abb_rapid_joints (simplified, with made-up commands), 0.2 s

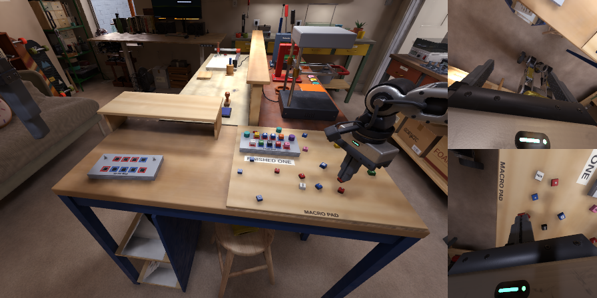R joints 104 44 -114 88 -79 76 -75, 497 -252 98, 1 0 -100, 91 42 1, 2. L joints 153 77 -115 118 -60 115 -118, 287 341 317, 0 0 -100, 29 -96 0, 110. Torso joints 420. Base. Head 7 39. Camera 121 11 455, 77 10 -63, 13 -99 0
T_ROB_R: MoveAbsJ [103.8,44.4,-114.2,87.6,-79.2,76.1,-75.0], v10, fine, tool0;
T_ROB_R: g_MoveTo 2.4;
T_ROB_L: MoveAbsJ [152.5,77.3,-115.3,118.2,-60.2,115.1,-118.4], v10, fine, tool0;
T_ROB_L: g_MoveTo 110.0;
Set_torso [419.7];
Set_base [0.0,0.0,0.0];
Set_head [7.2,39.0];

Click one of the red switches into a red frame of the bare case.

T_ROB_R: MoveAbsJ [104.0,44.5,-114.2,87.9,-79.2,76.2,-74.8], v60, fine, tool0;
T_ROB_R: g_MoveTo 0.0;
T_ROB_L: MoveAbsJ [152.7,77.5,-115.2,118.3,-60.1,115.4,-118.3], v30, fine, tool0;
Set_base [1.4,0.0,0.6];
